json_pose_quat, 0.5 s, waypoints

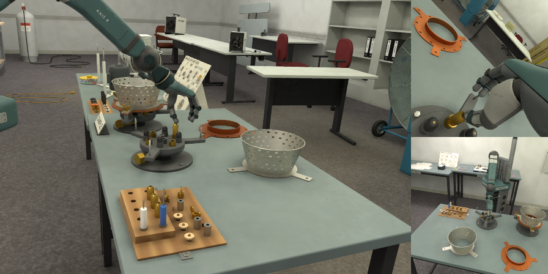R 430 569 125, 5 7 -100, 56 82 9, 36, tips 14 22 123, 24 72 125, 7 72 125. Base. Camera 1054 -402 459, -46 83 -32, 86 50 5
{"arm": {"position": [0.430, 0.569, 0.125], "rotation": [0.013, 0.295, 0.955, 0.042], "gripper": 0.036, "thumb": [0.014, 0.022, 0.123], "index": [0.024, 0.072, 0.125], "middle": [0.007, 0.072, 0.125]}, "base": [0.000, 0.000, 0.000]}

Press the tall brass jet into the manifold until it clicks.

{"arm": {"position": [0.431, 0.567, 0.124], "rotation": [0.015, 0.293, 0.955, 0.042], "gripper": 0.037, "thumb": [0.016, 0.021, 0.125], "index": [0.024, 0.073, 0.125]}}
